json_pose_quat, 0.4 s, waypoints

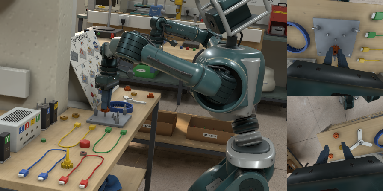R 354 -352 132, 0 0 -100, 4 100 0, 40. L 461 59 58, 1 0 -100, 18 98 1, 17. Base. Camera 38 1747 574, 16 -95 -26, -98 -19 9
{"right": {"position": [0.354, -0.352, 0.132], "rotation": [0.000, -0.021, -1.000, 0.001], "gripper": 0.040}, "left": {"position": [0.461, 0.059, 0.058], "rotation": [0.003, 0.090, 0.996, 0.002], "gripper": 0.017}, "base": [0.000, 0.000, 0.000]}

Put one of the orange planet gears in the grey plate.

{"left": {"position": [0.460, 0.059, 0.041], "rotation": [0.002, 0.090, 0.996, 0.002], "gripper": 0.000}}
